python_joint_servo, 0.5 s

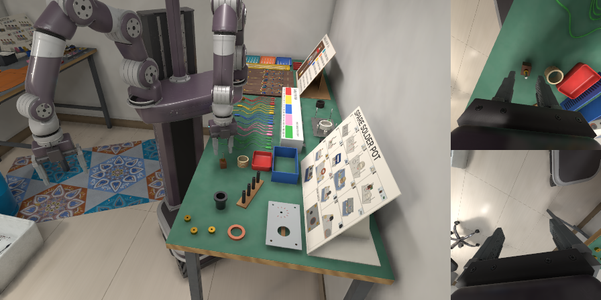R joints 60 13 38 96 0 33 -60, 238 -500 939, 0 0 -100, 0 100 0, 94. L joints -37 14 42 109 0 15 20, 293 11 883, 0 0 -100, 29 96 0, 44. Torso joints 722. Base. Camera 1022 -396 1482, -70 40 -58, 50 87 0
right.servo_j([1.050, 0.226, 0.669, 1.672, -0.001, 0.576, -1.049])
right.gripper.move(0.094)
left.servo_j([-0.649, 0.243, 0.734, 1.906, -0.001, 0.257, 0.358])
left.gripper.move(0.044)
torso.move(0.722)
base.move(0.000, 0.000, 0.000)

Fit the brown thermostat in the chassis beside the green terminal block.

left.servo_j([-0.647, 0.384, 0.800, 1.819, 0.005, 0.136, 0.334])
